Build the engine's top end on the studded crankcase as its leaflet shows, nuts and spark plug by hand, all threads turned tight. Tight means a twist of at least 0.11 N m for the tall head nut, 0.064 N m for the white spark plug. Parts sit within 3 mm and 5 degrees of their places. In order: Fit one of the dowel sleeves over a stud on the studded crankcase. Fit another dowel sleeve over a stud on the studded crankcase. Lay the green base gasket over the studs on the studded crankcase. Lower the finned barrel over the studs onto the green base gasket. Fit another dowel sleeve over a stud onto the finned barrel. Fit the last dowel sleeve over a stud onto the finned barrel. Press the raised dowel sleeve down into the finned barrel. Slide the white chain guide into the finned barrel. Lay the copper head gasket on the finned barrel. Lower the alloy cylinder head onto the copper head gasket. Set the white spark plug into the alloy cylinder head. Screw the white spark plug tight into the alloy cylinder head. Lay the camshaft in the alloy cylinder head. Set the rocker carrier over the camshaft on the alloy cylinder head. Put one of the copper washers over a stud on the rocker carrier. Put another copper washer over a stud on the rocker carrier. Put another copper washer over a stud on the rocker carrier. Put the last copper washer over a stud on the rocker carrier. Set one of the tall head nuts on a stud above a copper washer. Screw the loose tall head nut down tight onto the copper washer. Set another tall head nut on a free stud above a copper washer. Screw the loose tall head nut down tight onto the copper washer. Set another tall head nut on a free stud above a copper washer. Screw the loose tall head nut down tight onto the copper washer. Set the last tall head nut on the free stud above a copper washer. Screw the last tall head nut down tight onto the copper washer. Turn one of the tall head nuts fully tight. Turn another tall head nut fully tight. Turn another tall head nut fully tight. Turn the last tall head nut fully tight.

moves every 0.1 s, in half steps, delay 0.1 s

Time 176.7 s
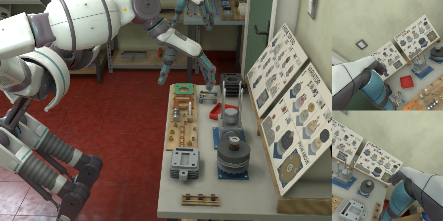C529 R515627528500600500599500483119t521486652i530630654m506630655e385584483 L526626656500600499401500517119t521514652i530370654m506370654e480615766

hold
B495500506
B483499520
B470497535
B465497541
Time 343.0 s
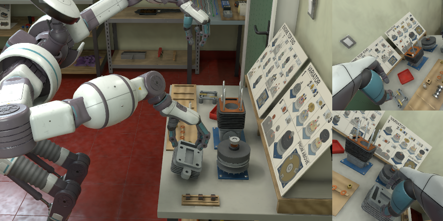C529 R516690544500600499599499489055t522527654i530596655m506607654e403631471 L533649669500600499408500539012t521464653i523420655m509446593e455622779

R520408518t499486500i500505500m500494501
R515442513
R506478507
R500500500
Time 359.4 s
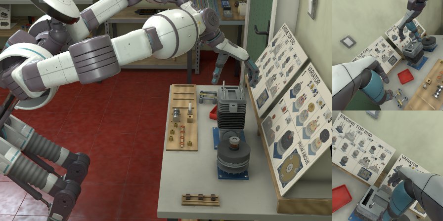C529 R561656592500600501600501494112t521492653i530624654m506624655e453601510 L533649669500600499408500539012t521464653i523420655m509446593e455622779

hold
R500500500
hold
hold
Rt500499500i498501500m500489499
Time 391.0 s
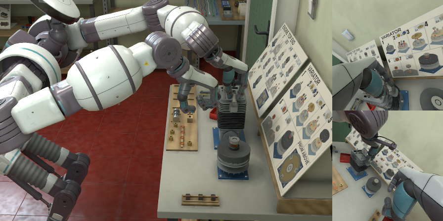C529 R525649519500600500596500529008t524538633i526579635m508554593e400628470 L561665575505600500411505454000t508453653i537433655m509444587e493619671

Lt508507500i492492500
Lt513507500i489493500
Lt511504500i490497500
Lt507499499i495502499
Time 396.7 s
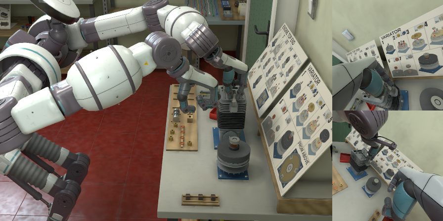C529 R525649519500600500596500529008t524538633i526579635m508554593e400628470 L561665575505600500411505454000t512452654i534435655m509444587e493619671

Lt500504500i500494500
Lt507507500i494493500
Lt512508500i489493500
Lt511506500i489495500
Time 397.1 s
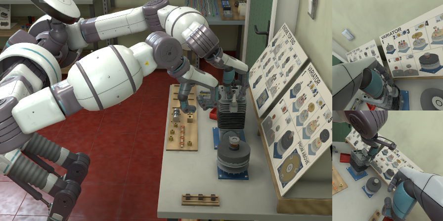C529 R525649519500600500596500529008t524538633i526579635m508554593e400628470 L561665575505600500411505454000t511456653i534429655m509444587e493619671

Lt508500500i494501500
Lt504493499i499507499
Lt502488498i501511498
Lt499490498i501510498
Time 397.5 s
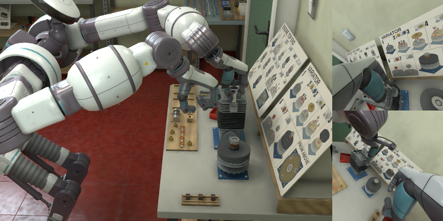C529 R525649519500600500596500529008t524538633i526579635m508554593e400628470 L561665575505600500411505454001t523458653i525429655m509444587e493619671

Lt498491498
Lt498491498i502509497
Lt497490498i503509497
Lt497490498i504510497
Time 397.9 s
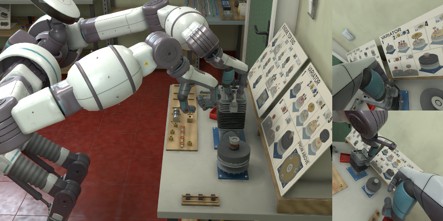C529 R525649519500600500596500529008t524538633i526579635m508554593e400628470 L561665575506600500411505454000t522456653i524430655m509444587e493619671

Lt496489497i504510497
Lt498488498i504511497
Lt498488498
Lt499488498i501510497
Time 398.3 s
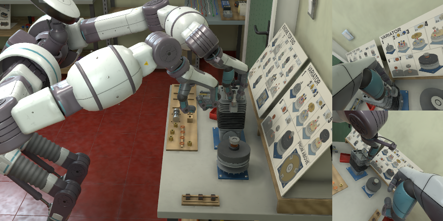C529 R525649519500600500596500529008t524538633i526579635m508554593e400628470 L561665575505600500411505454000t517455653i530432655m509444587e493619671

Lt495496499i502502500
Lt495499499i504499500
Lt495500499i505498500
Lt498502500i502496500
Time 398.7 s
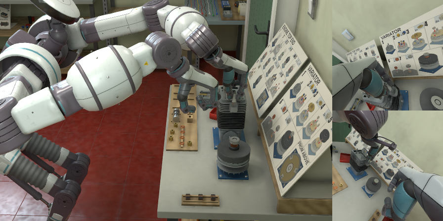C529 R525649519500600500596500529008t524538633i526579635m508554593e400628470 L561665575505600500411505454000t511453653i534435655m509444587e493619671

Lt504506500i497493500
Lt510508500i491492500
Lt513507500i489494500
Lt510502500i492499500
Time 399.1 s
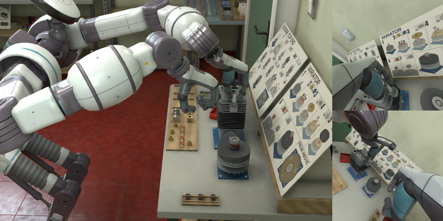C529 R525649519500600500596500529008t524538633i526579635m508554593e400628470 L561665575505600500411505454001t513457653i532428655m509444587e493619671

Lt505496499i496505499
Lt502490498i500510498
Lt501489498i501511498
Lt499491498
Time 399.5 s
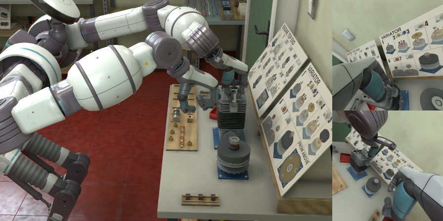C529 R525649519500600500596500529008t524538633i526579635m508554593e400628470 L561665575505600500411505454001t523457653i524429654m509444587e493619671

Lt498491498i502509498
Lt497491498i503509497
Lt497490498i504509497
Lt497489498i504510497
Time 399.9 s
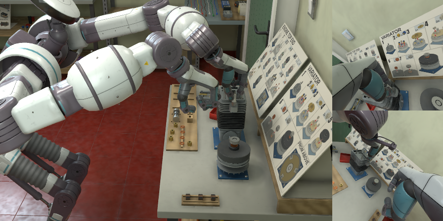C529 R525649519500600500596500529008t524538633i526579635m508554593e400628470 L561665575506600500411505454000t521457653i525430655m509444587e493619671

Lt497488498i503510498
Lt498488498i503510497
Lt499488498i502511497
Lt500488498
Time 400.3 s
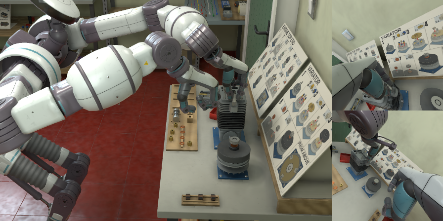C529 R525649519500600500596500529008t524538633i526579635m508554593e400628470 L561665575505600500411505454000t516454654i531433655m509444587e493619671

Lt496498499i503500500
Lt494500499i504497500
Lt496502499i504496500
L502502502t501505500i499494500
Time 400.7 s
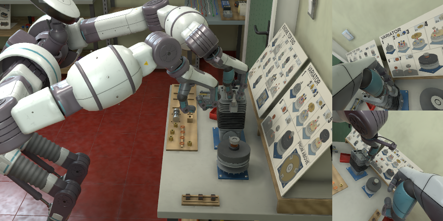C529 R525649519500600500596500529008t524538633i526579635m508554593e400628470 L561665575505600500411505454000t510452653i535435654m509444587e493619671

Lt508507500i493492500
Lt512507500i488493500
Lt511504500i490497500
Lt507499500i495502500
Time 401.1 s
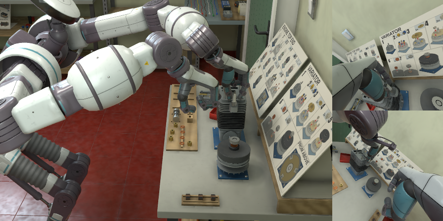C529 R525649519500600500596500529008t524538633i526579635m508554593e400628470 L561665575505600500411505454005t518459653i527425654m509444587e493619671

Lt503492499i499508499
Lt502489498i501511498
Lt499490498i501510498
hold
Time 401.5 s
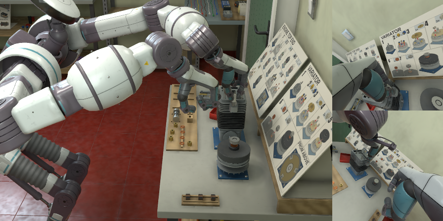C529 R525649519500600500596500529008t524538633i526579635m508554593e400628470 L561665575505600500411505454000t522457653i524429655m509444587e493619671

Lt498491498i502509497
Lt497490498i503509497
Lt497489498i505510497
Lt496488497
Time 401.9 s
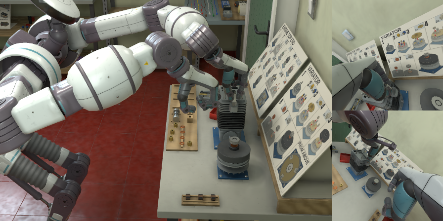C529 R525649519500600500596500529008t524538633i526579635m508554593e400628470 L561665575505600500411505454000t520456654i526430655m509444587e493619671

Lt497488497i504511497
Lt498488498i502511497
hold
Lt496497499i502501500
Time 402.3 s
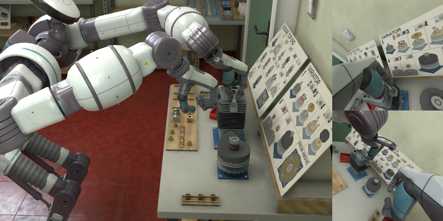C529 R525649519500600500596500529008t524538633i526579635m508554593e400628470 L561665575505600500411505454000t514453654i532435655m509444587e493619671

Lt495499499i505498500
Lt495501499i505497500
Lt499503500i501495500
Lt505506500i495493500
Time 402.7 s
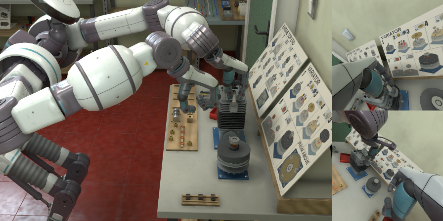C529 R525649519500600500596500529008t524538633i526579635m508554593e400628470 L561665575505600500411505454000t508453653i537433654m509444587e493619671

Lt511507500i489493500
Lt512506500i489494500
Lt509501500i493500500
Lt505495499i498506499
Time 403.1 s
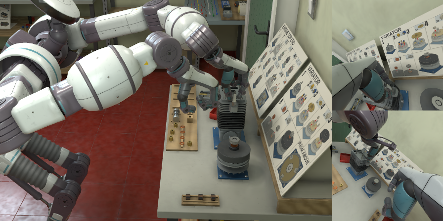C529 R525649519500600500596500529008t524538633i526579635m508554593e400628470 L561665575505600500411505454006t520460653i525425654m509444587e493619671

Lt502490498i501511498
Lt499490498i501511498
hold
Lt498491498i502509498
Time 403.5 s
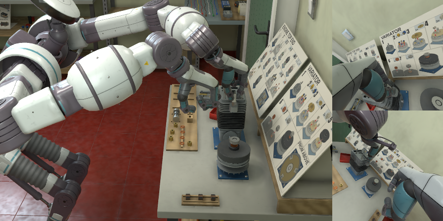C529 R525649519500600500596500529008t524538633i526579635m508554593e400628470 L561665575505600500411505454000t522457653i524430655m509444587e493619671

Lt498490498i503509497
Lt497489498i504509497
Lt497489498i504510497
Lt497488498i503510498
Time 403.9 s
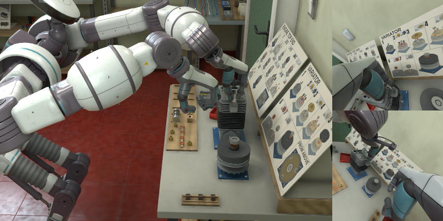C529 R525649519500600500596500529008t524538633i526579635m508554593e400628470 L561665575505600500411505454000t519456654i528431655m509444587e493619671

Lt498488498i503510498
Lt499488498i502510497
Lt496496499i503503499
Lt495498499i503499499
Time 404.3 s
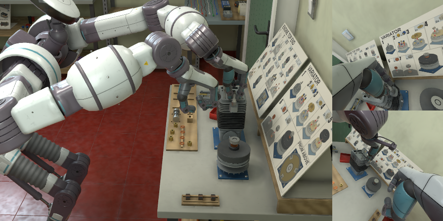C529 R525649519500600500596500529008t524538633i526579635m508554593e400628470 L561665575505600500411505454000t513453654i533435655m509444587e493619671

Lt495500499i505497500
Lt497502499i502496500
Lt503505500i498494501
Lt509507500i491493500
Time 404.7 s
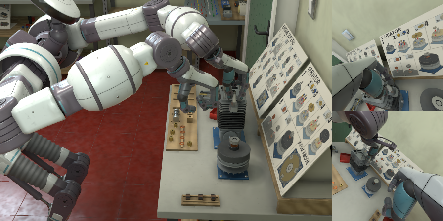C529 R525649519500600500596500529008t524538633i526579635m508554593e400628470 L561665575505600500411505454000t508454653i537432654m509444587e493619671

Lt513507500i489494500
Lt510503500i491498500
Lt506497499i496503499
Lt503491499i500509499
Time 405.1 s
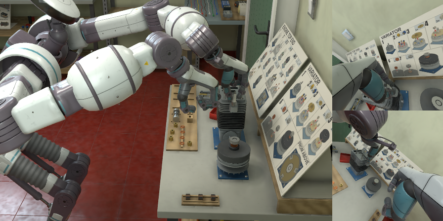C529 R525649519500600500596500529008t524538633i526579635m508554593e400628470 L561665575505600500411505454005t521460653i525426655m509444587e493619671

Lt501489498i501511498
Lt499491498
L500502500t498491498i501509497
Lt498491498i503509497
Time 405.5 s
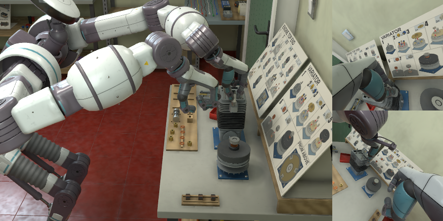C529 R525649519500600500596500529008t524538633i526579635m508554593e400628470 L561665575506600500411505454000t522457653i524430655m509444587e493619671

Lt497490498
Lt497489498i504510497
Lt497489498i504510497
Lt498488498i504511497
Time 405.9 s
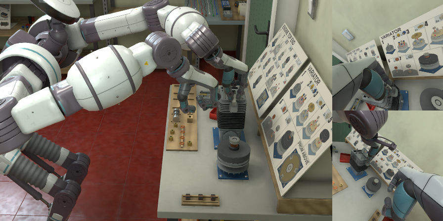C529 R525649519500600500596500529008t524538633i526579635m508554593e400628470 L561665575505600500411505454000t518455654i528430655m509444587e493619671

Lt498488498
Li501510498
Lt496498499i503501500
Lt494500499i504498500
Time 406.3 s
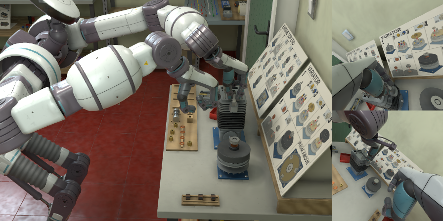C529 R525649519500600500596500529008t524538633i526579635m508554593e400628470 L560665575505600500411505454000t512452654i534436655m509444587e493619671

Lt495501500i504496500
Lt500504500i500494500
Lt507507500i494493500
Lt512508500i489493500
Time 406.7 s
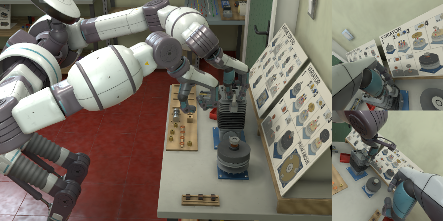C529 R525649519500600500596500529008t524538633i526579635m508554593e400628470 L561665575505600500411505454000t509454653i536431654m509444587e493619671

Lt512506500i490495500
Lt508500500i494501500
Lt504493499i498507499
Lt502488498i501511498
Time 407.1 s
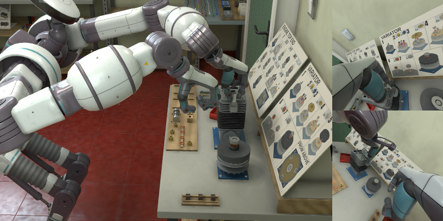C529 R525649519500600500596500529008t524538633i526579635m508554593e400628470 L561665575505600500411505454004t522460653i525426655m509444587e493619671

Lt499490498i501510498
hold
Lt498491498i502509498
Lt497490497i503509497
Lt496490498i504510497
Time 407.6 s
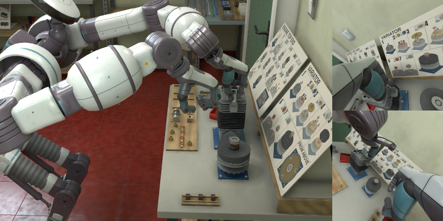C529 R525649519500600500596500529008t524538633i526579635m508554593e400628470 L561665575506600500411505454000t522456653i524430655m509444587e493619671

Lt496489498i504510497
Lt497488498i504510497
Lt497488497i503511497
Lt497488498
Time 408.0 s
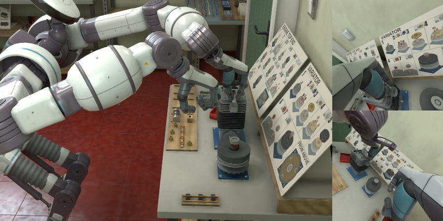C529 R525649519500600500596500529008t524538633i526579635m508554593e400628470 L561665575505600500411505454000t519455654i530432655m509444587e493619671

Lt492497499i502501500
Lt491499499i504496501
Lt491500499i505495501
Lt497502499i503494501
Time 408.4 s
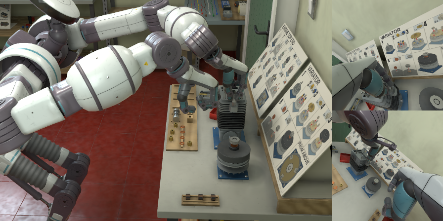C529 R525649519500600501596500529008t524538633i526579635m508554593e400628470 L560665575505600500411505455000t512453654i534436654m509444587e493619671

Lt504506500i497493501
Lt510508500i490492500
Lt512507500i488494500
Lt509502499i492499499
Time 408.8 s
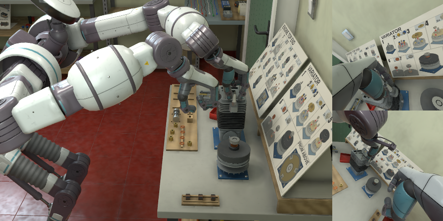C529 R525649519500600500596500529008t524538633i526579635m508554593e400628470 L561665575505600500411505454002t513458653i532428655m509444587e493619671

Lt505496499i497505499
Lt502490498i500510498
Lt501489498i501510498
Lt499491498i501509498
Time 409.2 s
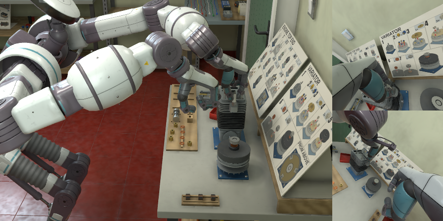C529 R525649519500600500596500529008t524538633i526579635m508554593e400628470 L561665575505600500411505454000t522457653i524429654m509444587e493619671

hold
Lt498491498i502509497
Li503509497
Lt498490498
Lt497490498i503510497
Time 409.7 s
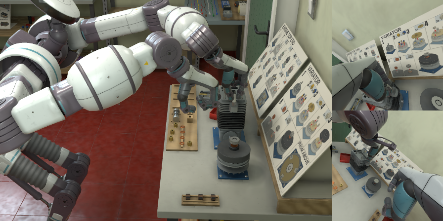C529 R525649519500600500596500529008t524538633i526579635m508554593e400628470 L561665575505600500411505454000t521456653i526430655m509444587e493619671

Lt497490498i503510497
Lt497490497
hold
Lt494500500i502499500
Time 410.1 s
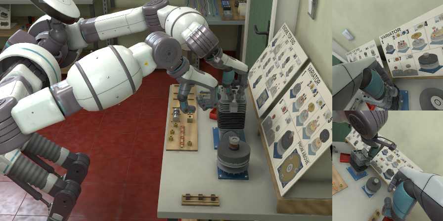C529 R525649519500600500596500529008t524538633i526579635m508554593e400628470 L561665575505600500411505454000t519455653i529432655m509444587e493619671

Lt493503500i504496500
Lt494503500i503496500
Lt500503499i499496500
Lt505504499i494496500
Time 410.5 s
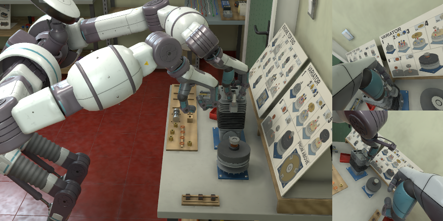C529 R525649519500600500596500529008t524538633i526579635m508554593e400628470 L561665575505600500411505454001t513458653i533428655m509444587e493619671

Lt508503500i492497500
Lt507501500i494499500
Lt505497500i498503500
Lt503492499i500508499
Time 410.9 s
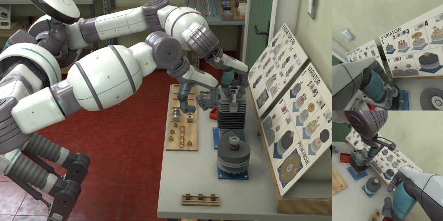C529 R525649519500600500596500529008t524538633i526579635m508554593e400628470 L561665575505600500411505454006t521460653i524425655m509444587e493619671

Lt502489498i501511498
Lt499490498i501510498
hold
hold
L500500500t499491498i502509497
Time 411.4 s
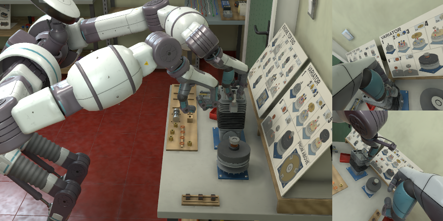C529 R525649519500600500596500529008t524538633i526579635m508554593e400628470 L561665575505600500411505454000t521456654i525430655m509444587e493619671

Lt498491498
hold
Li502509497
Li503509497
Lt498491497
Lt497500500i502500500
Lt496503500i502496500
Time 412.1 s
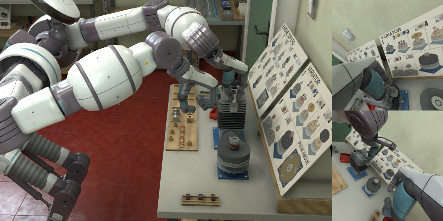C529 R525649519500600500596500529008t524538633i526579635m508554593e400628470 L561665575505600500411505454000t521456653i527430655m509444587e493619671

Lt496504500i501495500
Lt498503500i500496500
Lt502503500i498498500
Lt504502500i496499500
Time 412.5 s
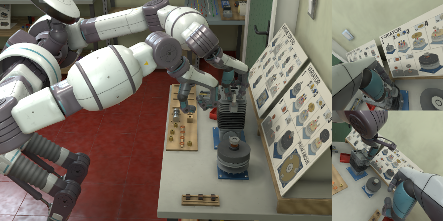C529 R525649519500600500596500529008t524538633i526579635m508554593e400628470 L561665575505600500411505454004t517460654i529426655m509444587e493619671

Lt505501500i496499500
Lt503498499i497502499
Lt502493499i500507499
Lt501489498i501511498
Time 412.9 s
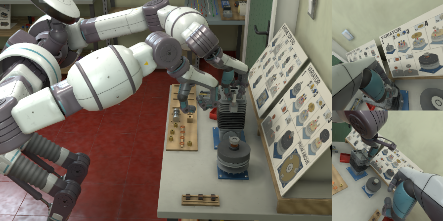C529 R525649519500600500596500529008t524538633i526579635m508554593e400628470 L561665575505600500411505454006t522461653i524425655m509444587e493619671

Lt499490498i502511498
Lt499491498
hold
Lt499491498
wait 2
Lt498491497i502509497
